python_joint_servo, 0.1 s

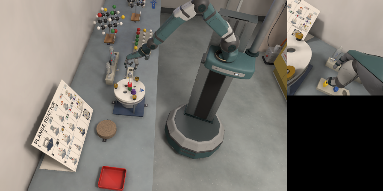R joints 69 39 105 -7 17, 303 -566 161, 20 -4 -98, 13 -99 6, 21, tips 15 22 124, 15 72 126, 7 44 74. Torso joints 700. Base. Camera 1362 -127 1173, -64 -20 -74, -35 93 5
arm.servo_j([1.205, 0.688, 1.837, -0.118, 0.296])
arm.gripper.move(0.021)
arm.move_thumb(0.015, 0.022, 0.124)
arm.move_index(0.015, 0.072, 0.126)
arm.move_middle(0.007, 0.044, 0.074)
torso.move(0.700)
base.move(0.000, 0.000, 0.000)

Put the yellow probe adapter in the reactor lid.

arm.servo_j([1.240, 0.810, 1.799, -0.208, 0.390])
arm.move_middle(0.006, 0.044, 0.074)
